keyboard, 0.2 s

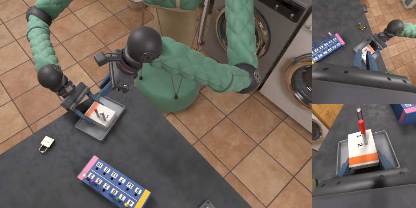R -240 845 457, 67 64 -36, -48 0 -88, 70. L -155 607 408, -61 78 -10, -17 -1 99, 14. Camera 869, 0 86 51, 100 0 0

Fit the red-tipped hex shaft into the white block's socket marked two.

R> r1 z14
